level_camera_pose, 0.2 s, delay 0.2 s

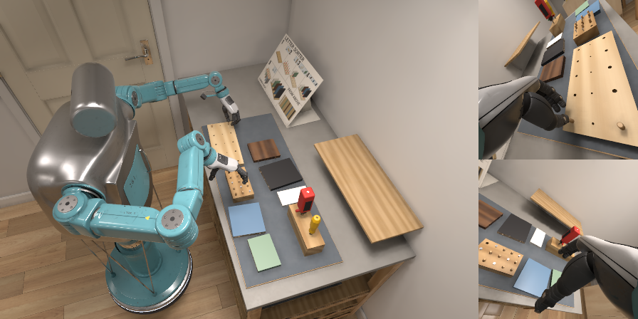R -40 963 697, 0 100 0, 100 0 -4, 96, tips 15 -12 123, 21 106 124, 4 106 125. L -40 1161 1190, 0 100 1, -77 -1 64, 14, tips 15 -32 124, 24 -62 126, 7 -62 125. Base. Camera 1219, 0 78 63, 100 0 0
R490741424500600500600500496096t500500500i500500500m500500500 L490790548500600501423499564014t500500500i500500500m500500500 B500500500

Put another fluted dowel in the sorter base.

L490785547500600500423500564015t500501500
